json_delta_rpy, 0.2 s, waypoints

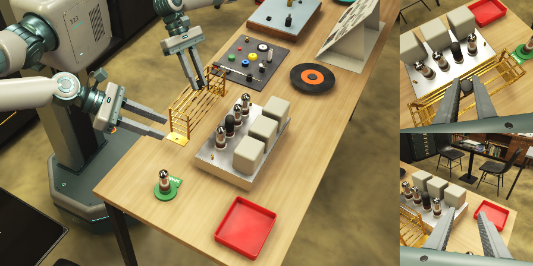R 602 -300 268, 81 36 -47, 39 -92 -2, 44. L 583 -43 209, 53 -26 -81, -44 -90 0, 23. Base. Camera 1019 -885 1048, -30 59 -75, 89 46 0

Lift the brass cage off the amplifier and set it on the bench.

{"right": {"position": {"x": -0.4, "y": 0.6, "z": 0.9}, "rotation": {"roll": 0.1, "pitch": -0.2, "yaw": 0.0}}, "left": {"position": {"x": -2.3, "y": 0.1, "z": -41.2}, "rotation": {"roll": 0.1, "pitch": 0.2, "yaw": -0.1}, "grip": 0.10}, "base": {"forward": 0.0, "left": -0.1, "turn_left": 0.0}}
